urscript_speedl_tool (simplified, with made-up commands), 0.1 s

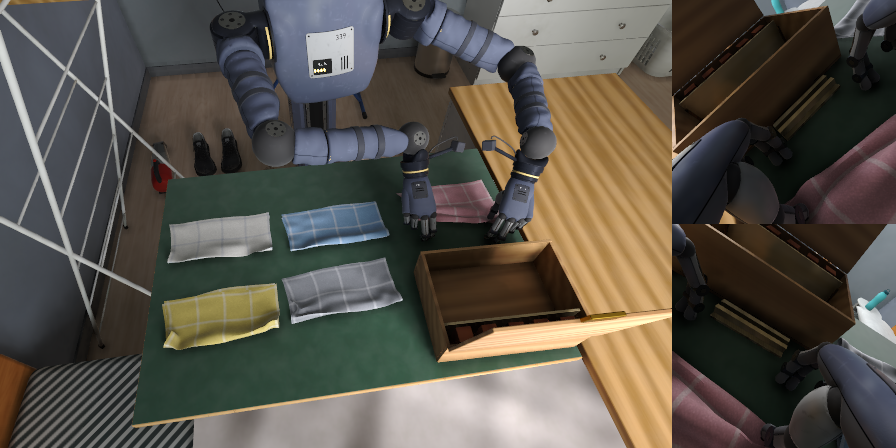R 222 782 551, 13 99 -3, 7 -4 -100, 47, tips 16 15 125, 24 77 125, 6 77 125, -10 40 66, -21 39 59. L 391 782 546, -13 99 -1, 24 4 97, 52, tips 16 -11 125, 24 -77 125, 6 -78 125, -10 -41 66, -21 -39 60. Base. Camera 799, 0 82 58, 100 0 0

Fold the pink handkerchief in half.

right: speedl(in_tool([-0.004, 0.013, 0.000, 0.00, 0.00, 0.00]), a=5)
right: rq_move(161)
right: set_thumb([-0.009, -0.070, 0.020])
right: set_index([0.000, 0.005, 0.010])
right: set_middle([0.000, 0.001, 0.010])
right: set_ring([0.000, -0.010, 0.030])
right: set_little([0.001, 0.000, 0.029])
left: speedl(in_tool([0.004, -0.020, 0.001, 0.03, -0.04, 0.09]), a=5)
left: rq_move(147)
left: set_thumb([-0.001, -0.044, 0.000])
left: set_index([0.000, 0.026, 0.000])
left: set_middle([0.000, 0.027, 0.000])
left: set_ring([0.000, 0.000, 0.000])
left: set_little([0.000, 0.000, 0.000])
set_base([0.000, 0.000, 0.00])
